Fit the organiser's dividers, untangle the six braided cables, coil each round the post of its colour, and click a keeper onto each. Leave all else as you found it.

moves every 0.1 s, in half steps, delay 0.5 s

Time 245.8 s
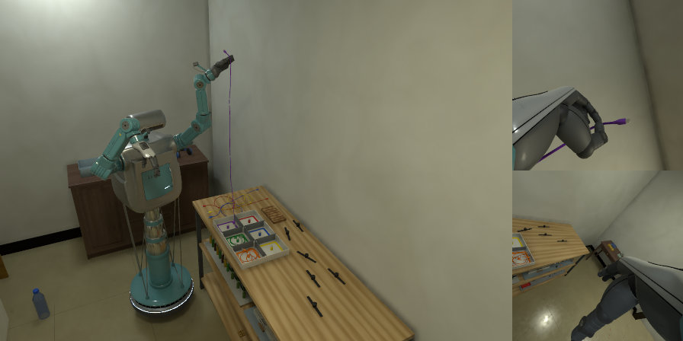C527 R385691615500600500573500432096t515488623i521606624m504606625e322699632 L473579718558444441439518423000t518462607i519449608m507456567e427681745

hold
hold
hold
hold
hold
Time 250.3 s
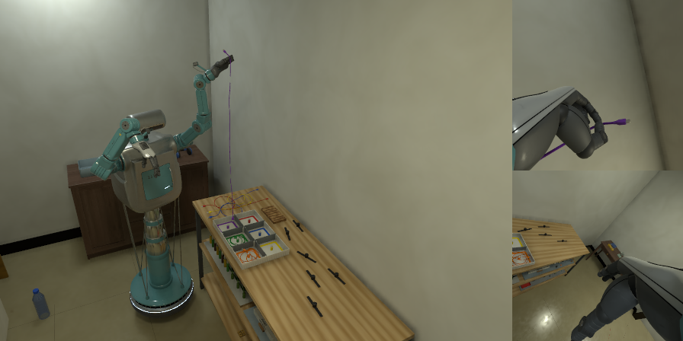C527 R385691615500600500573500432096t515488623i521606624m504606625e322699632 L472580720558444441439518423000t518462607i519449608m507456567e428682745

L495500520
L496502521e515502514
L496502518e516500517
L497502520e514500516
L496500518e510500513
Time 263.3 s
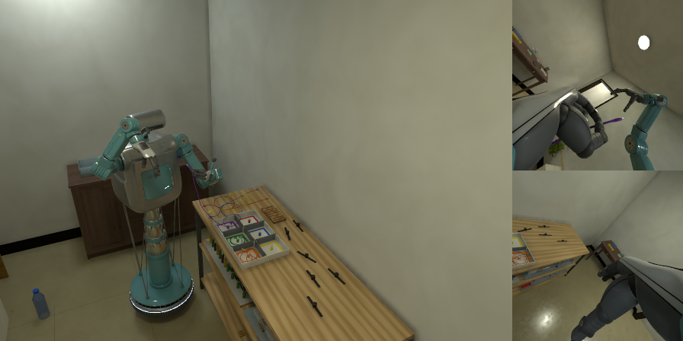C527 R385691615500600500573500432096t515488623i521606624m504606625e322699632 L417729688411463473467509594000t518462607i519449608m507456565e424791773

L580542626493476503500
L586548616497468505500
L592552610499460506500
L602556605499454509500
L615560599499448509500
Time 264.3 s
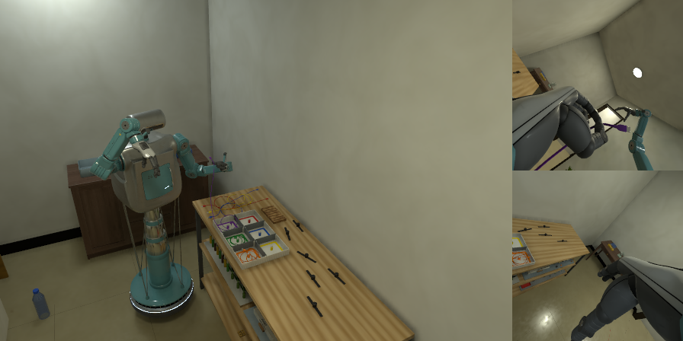C527 R385691615500600500573500432096t515488623i521606624m504606625e322699632 L444751757427457446436514575000t518462607i519449608m507456565e397796818

L651548419496442521500e546510406
L618540404495448523500e528510397
L586532405494456525500e511508406
L552522426494464525500e493508432
L529514452494474522500e484508457
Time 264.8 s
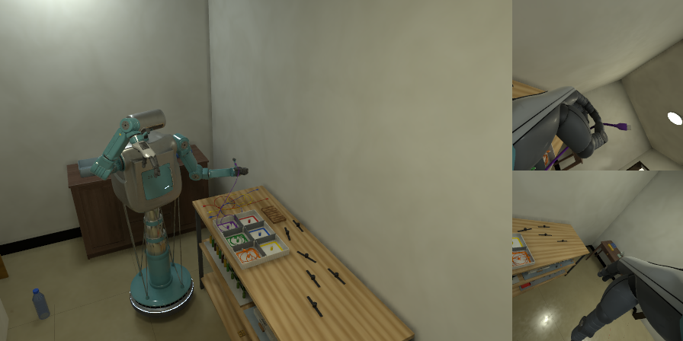C527 R385691615500600500573500432096t515488623i521606624m504606625e322699632 L486767765471449419405504532000t518462607i519449608m507456565e404797812

L514506478496486514500
L506502494499494506500t500497498i500503498
Lm500500501
Lm500500502
Lt500497499
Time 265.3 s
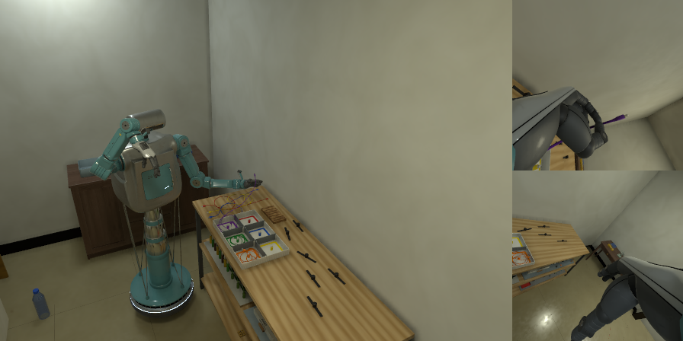C527 R385691615500600500573500432096t515488623i521606624m504606625e322699632 L512776743516443419402483493000t518462607i519449608m507456565e409800787

Lm500500502
hold
hold
hold
L505504484496500510500
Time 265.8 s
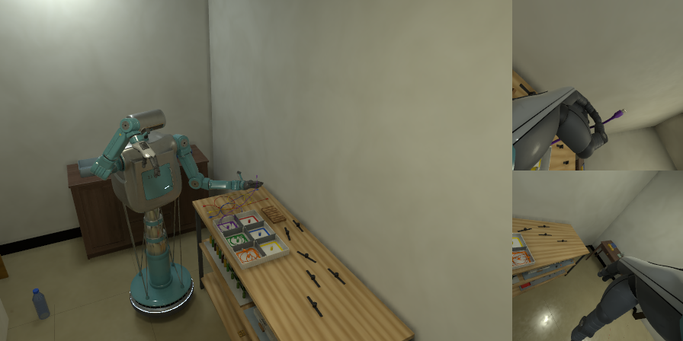C527 R385691615500600500573500432096t515488623i521606624m504606625e322699632 L513776742519443420402481490000t518462607i519449608m507456566e408800787

L512510465496500518500
L518518433498506522500
L519526404502512520500
L511536371503518518500
L494544349506524518500
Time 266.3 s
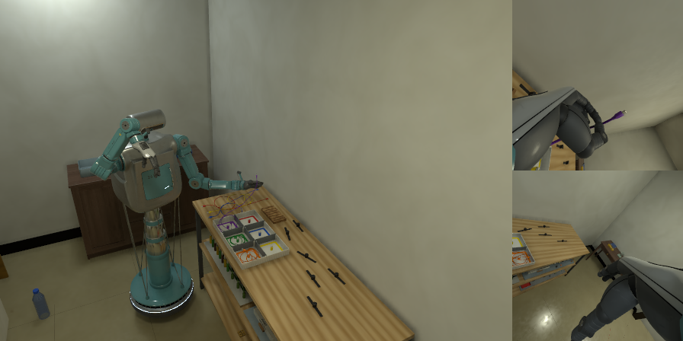C527 R385691615500600500573500432096t515488623i521606624m504606625e322699632 L513776741521443421403478490000t517462607i519449608m507456567e408800786

L468546337510532518500
L443544341513536517500t501496498i501504498
L413546351514542516500m500500499
L386546364515546514500t501495498m500500498e509494494
L363546390518548513500
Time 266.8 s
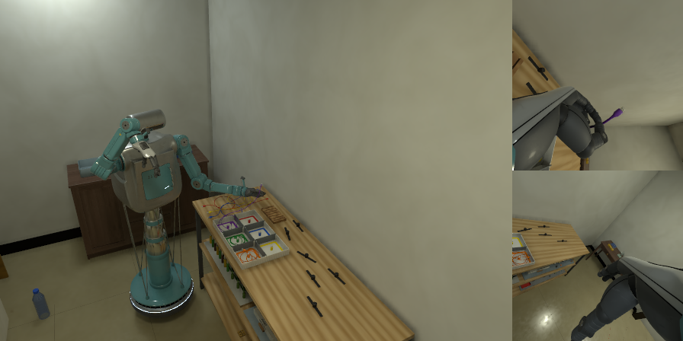C527 R385691615500600500573500432096t515488623i521606624m504606625e322699632 L517783718522446419407463500000t517462607i519449608m507456567e414798780

L345548419518550513500
L339550460515550514500m500500499
L342550494513550517500
L359550531510544522500
L380548558509536527500
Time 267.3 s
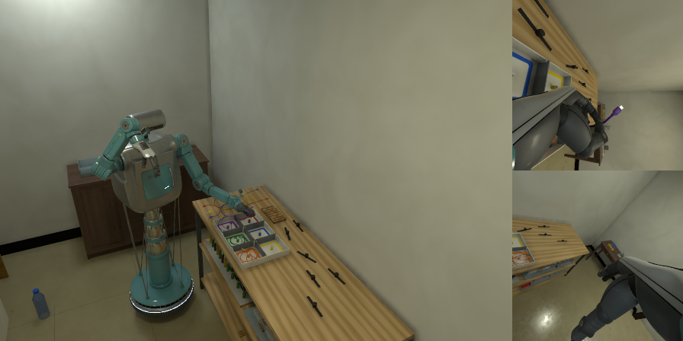C527 R385691615500600500573500432096t515488623i521606624m504606625e322699632 L492796677494458409420448529000t518462607i520449608m507456566e419794772

L398548585515526533500e491500610
L412546608522520537500e502482630
L429542635533514534500e521452654
L449536659544510527500e543414663
L493530683555512513500e569372655
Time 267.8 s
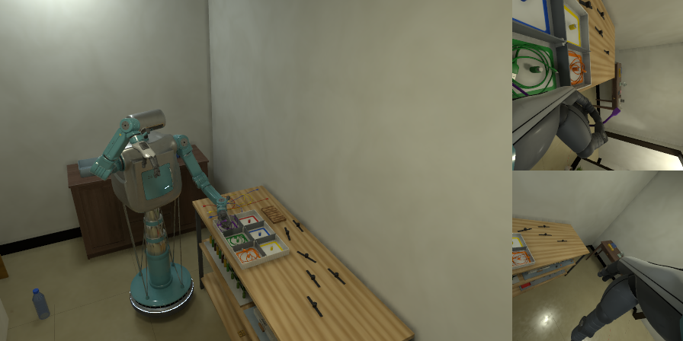C527 R385691615500600500573500432096t515488623i521606624m504606625e322699632 L457808674468464412443434548000t518462607i520449608m507456565e415797783

L543526690563518497500
L606520652562528472500
L649516594553536453500
L653514519533540438500
L626514460519542432500
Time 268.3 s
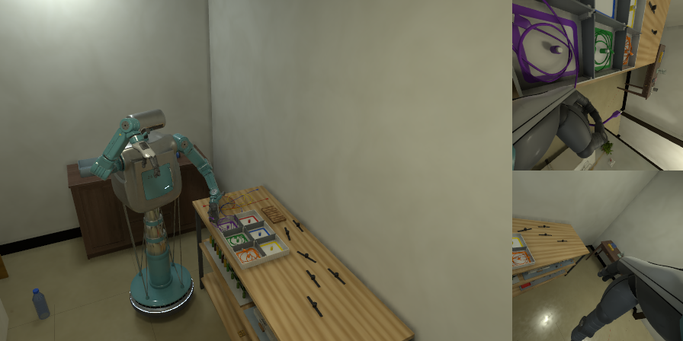C527 R385691615500600500573500432096t515488623i521606624m504606625e322699632 L439820712464485408471408527000t518462607i520449608m507456565e422781826

L570518428505540430500
L519518427499538433500
L480522448496534441500
L465522469496530449500
L462526489501528456500t500496498
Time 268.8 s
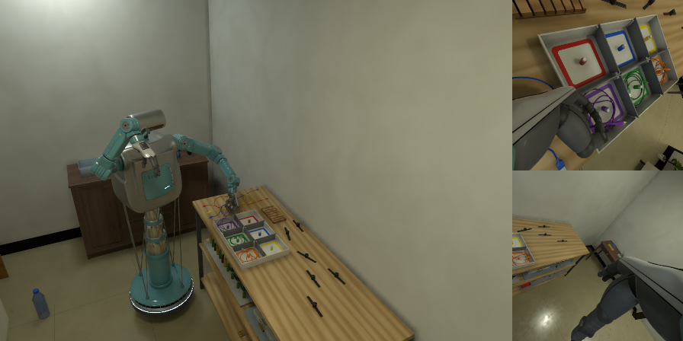C527 R385691615500600500573500432096t515488623i521606624m504606625e322699632 L470828730446538425438422505000t518462607i520449608m507456565e437768823

L466524498507526462500t500497498i500503498m500500501
L474522505511524467500m500500502
L480520506513524471500
L491514506517526473500m500500502
L501510503520528475500
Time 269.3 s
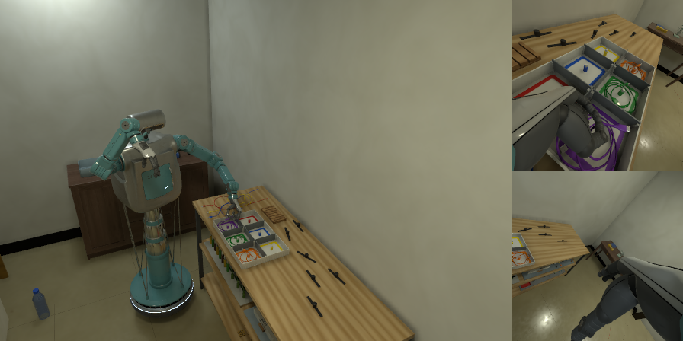C527 R385691615500600500573500432096t515488623i521606624m504606625e322699632 L469834719451562439413458526000t518462607i520449608m507456565e437774817

L507508500519528477500
L512508496515526479500
L515504491510522483500
L516502486507518485500
L513504482505512489500
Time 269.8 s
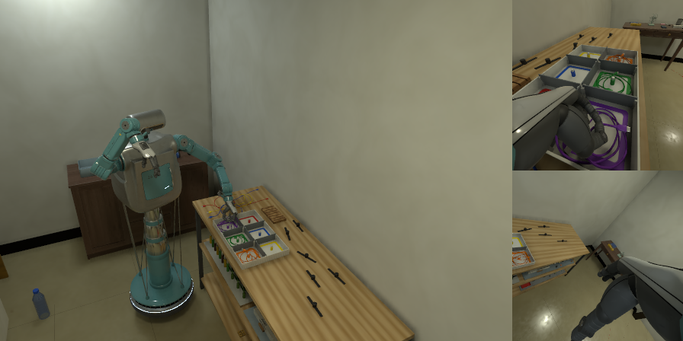C527 R385691615500600500573500432096t515488623i521606624m504606625e322699632 L464839721459581458413478543000t517462607i519449608m507456567e436775817

L514504481501506491500
L513504480497502493500
L513504480493498496500
L513502480490496496500
L509502482489492498500
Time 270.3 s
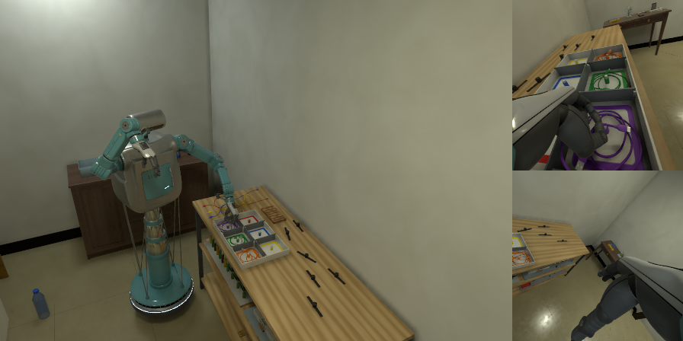C527 R385691615500600500573500432096t515488623i521606624m504606625e322699632 L468841719467591476420487559000t517462607i519449608m507456567e439774811

L506502487487492499500
L504502493487492502500
L501502498492494502500
L500500500
hold
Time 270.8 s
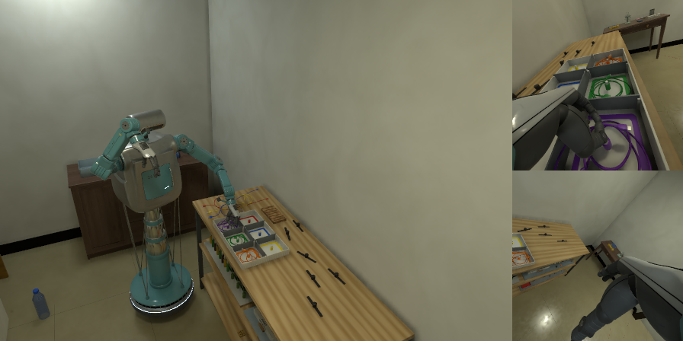C527 R385691615500600500573500432096t515488623i521606624m504606625e322699632 L471842714471591470419493558000t517462607i519449608m507456567e438777807

hold
hold
hold
Lt500498498i500502498m499500501
Lt500501499i500497499m499500502
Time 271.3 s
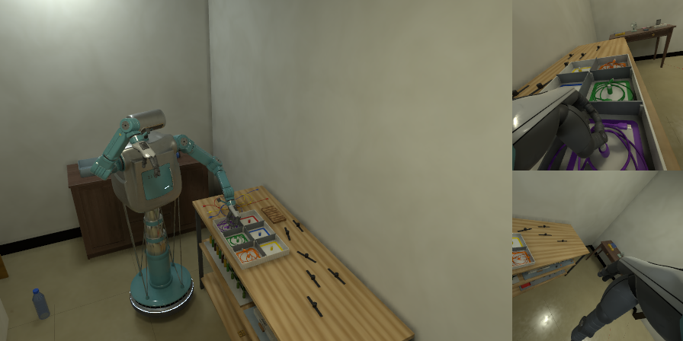C527 R385691615500600500573500432096t515488623i521606624m504606625e322699632 L472842713472589464416496555000t517462607i519449608m507456567e437778808

Lt500504500i499492500
Lt500505500i499491500m500500502
Lm500500502
Lm500500502
Lm500500502
Lm500500502
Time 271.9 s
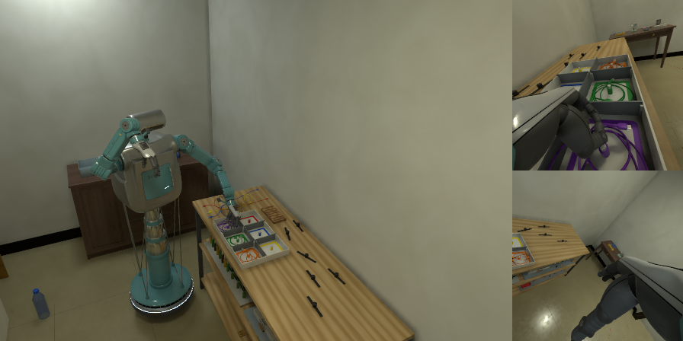C527 R385691615500600500573500432096t515488623i521606624m504606625e322699632 L472842713472589464416496555000t517462606i519447607m506456569e437778808

L501498498m500500502
Lm500500502
L500498500
L500498500
L499496502
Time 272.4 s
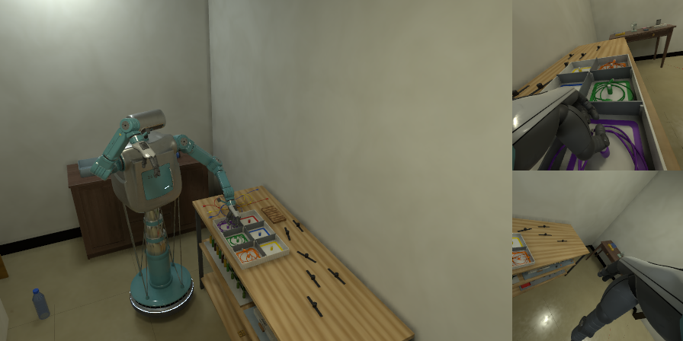C527 R385691615500600500573500432096t515488623i521606624m504606625e322699632 L472842713472589464416496555004t517467606i518439608m506456572e437778808

L499492502
L498488503t500502500i500498500
L495482504
L494478506
L494476506
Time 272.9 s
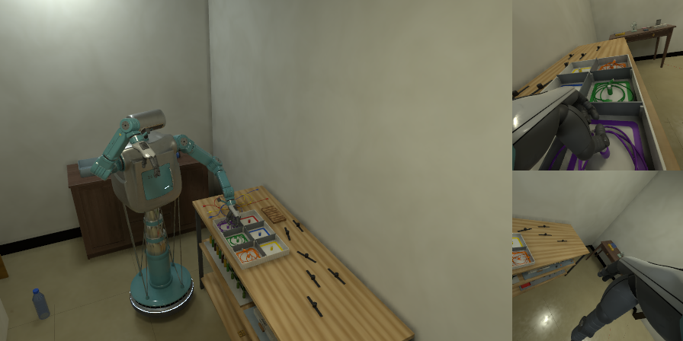C527 R385691615500600500573500432096t515488623i521606624m504606625e322699632 L472842713472589464416496555004t517467606i518439608m506456574e437778808

L495472504
L496464502
L499460502
L499460502
L500470500
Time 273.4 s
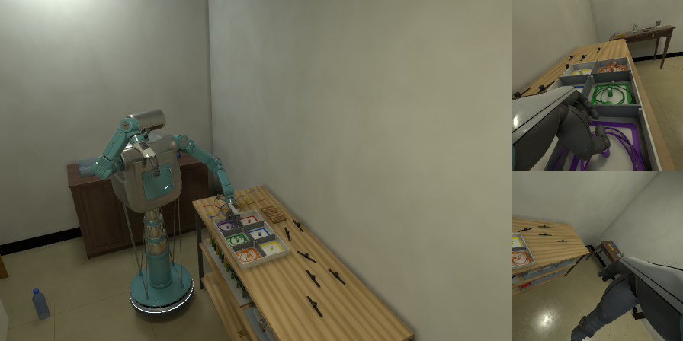C527 R385691615500600500573500432096t515488623i521606624m504606625e322699632 L471838714472589463416496555007t517468606i518437608m506456574e437777810

hold
hold
L500500500
hold
L500496500t500499500
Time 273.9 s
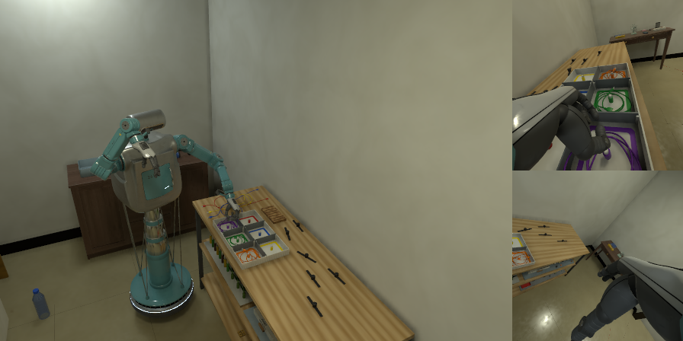C527 R385691615500600500573500432096t515488623i521606624m504606625e322699632 L470829714472589464416496555007t517469606i518437608m506456574e439774813

L500476500t500498499i500502499m500500499
L500454500t500499500i500502500m500500501e513476510
L499442502t500499500i500502500m500500499
L499444502t500497499i500503499m500500497
L502464501t500500501i499500500m500500501
Li500499501m500500502
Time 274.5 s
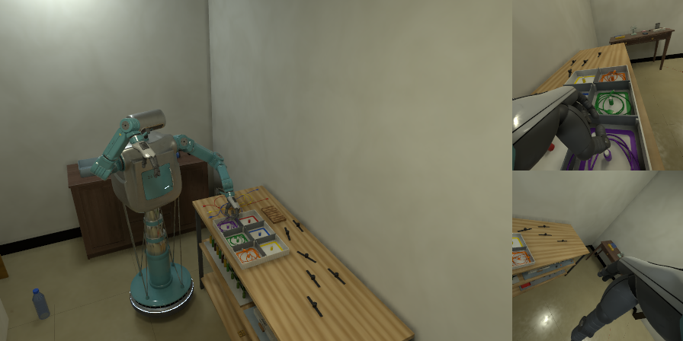C527 R385691615500600500573500432096t515488623i521606624m504606625e322699632 L470825714472589463416496555006t517468606i518438608m506456574e440772814

Lt500501501i500499501m500500502
L500500500
hold
hold
L504502505
